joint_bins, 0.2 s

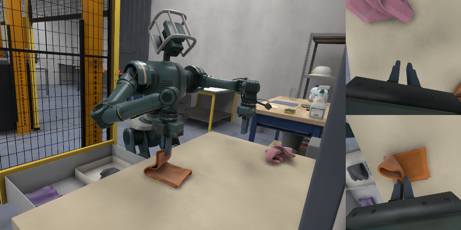R joints 47 49 -32 100 -115 115 108, 460 -328 245, 0 0 -100, 97 24 0, 5. L joints 88 25 -83 82 -93 95 -111, 521 103 279, 0 0 -100, 21 -98 0, 18. Torso joints 378. Base. Camera 1024 -820 568, -72 65 -24, 66 75 8

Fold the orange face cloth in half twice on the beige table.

159 124 88 99 142 129 126 0 128 128 128 128 128 128 128 43 128 128 128 128
